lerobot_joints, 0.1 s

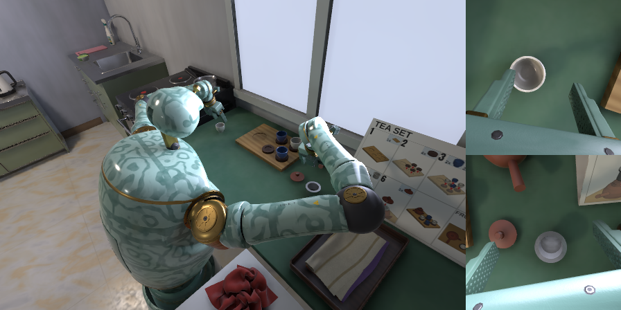R joints 135 49 -108 112 -115 86 -152, 583 -209 907, 35 6 -94, 17 -99 0, 110. L joints 116 77 -90 113 110 -97 77, 552 398 874, 34 4 -94, 17 -99 2, 64. Torso joints 150. Base. Camera 13 -567 1519, 40 66 -64, 80 -59 -12
{"right_j1.pos": 134.6, "right_j2.pos": 48.6, "right_j3.pos": -108.1, "right_j4.pos": 112.0, "right_j5.pos": -115.1, "right_j6.pos": 86.1, "right_j7.pos": -151.6, "right_grip.pos": 100, "left_j1.pos": 116.0, "left_j2.pos": 76.6, "left_j3.pos": -90.1, "left_j4.pos": 113.3, "left_j5.pos": 110.2, "left_j6.pos": -97.4, "left_j7.pos": 76.7, "left_grip.pos": 59, "t1.pos": 149.6, "forward.pos": 0.0, "left.pos": 0.0, "turn_left.pos": 0.0}

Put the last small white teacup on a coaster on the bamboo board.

{"right_j1.pos": 134.6, "right_j2.pos": 48.6, "right_j3.pos": -108.1, "right_j4.pos": 112.0, "right_j5.pos": -115.2, "right_j6.pos": 86.1, "right_j7.pos": -151.6, "right_grip.pos": 100, "left_j1.pos": 114.5, "left_j2.pos": 78.3, "left_j3.pos": -90.1, "left_j4.pos": 112.1, "left_j5.pos": 108.9, "left_j6.pos": -95.6, "left_j7.pos": 73.6, "left_grip.pos": 59, "t1.pos": 149.5, "forward.pos": 0.0, "left.pos": 0.0, "turn_left.pos": 0.0}
